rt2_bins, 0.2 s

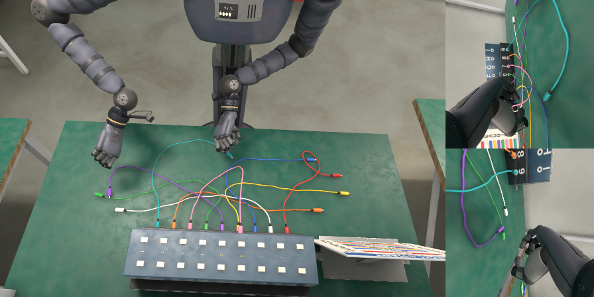R 367 -432 910, 16 -67 -72, 97 24 0, 10, tips 17 29 106, 18 65 108, 7 43 74, -10 40 66, -21 39 60. L 301 9 874, 47 51 -72, -73 68 0, 9, tips 18 -29 106, 18 -64 107, 7 -43 74, -10 -40 66, -21 -39 59. Base. Camera 791 -37 1760, -49 1 -87, -2 100 2

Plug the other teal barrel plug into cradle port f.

0 128 128 128 128 128 128 229 128 128 128 128 128 128 128 128 128 128 128 128 128 128 128 125 125 122 128 128 126 229 128 128 128 128 128 128 128 128 128 128 128 128 128 128 128 128 128 128
